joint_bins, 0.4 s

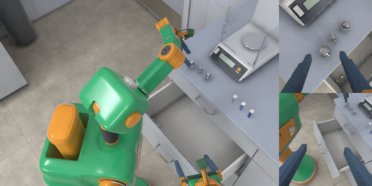R joints 121 41 -85 79 -26 92 -52, 307 -41 720, -25 71 -66, 95 32 -1, 80. L joints 128 30 94 86 83 80 -111, 277 511 527, 48 4 -88, 8 -100 -1, 60. Torso joints 720. Camera 250 -373 1627, -13 52 -84, 99 14 -6

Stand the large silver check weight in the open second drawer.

128 129 128 129 128 128 128 255 109 137 157 124 143 108 124 190 128
